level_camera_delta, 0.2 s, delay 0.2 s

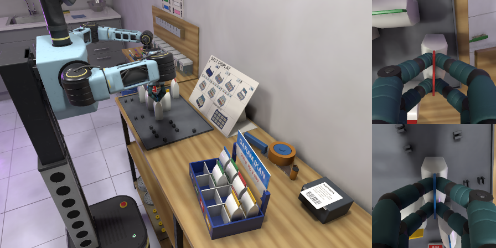R -153 623 1127, 0 100 0, -98 0 -21, 0, tips 18 -5 130, 19 7 130, -19 7 130, -19 -5 131. L -222 624 1414, 0 100 0, -25 0 97, 0, tips 19 6 130, 19 -6 131, -19 -6 130, -19 6 130. Base. Camera 768, -1 57 82, 100 1 0

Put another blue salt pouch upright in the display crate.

R533417491500499499500t500522486i500467476m500467476r500534474 L500414499500500500500t500475485i500537471m500533475r500467475 B500500500
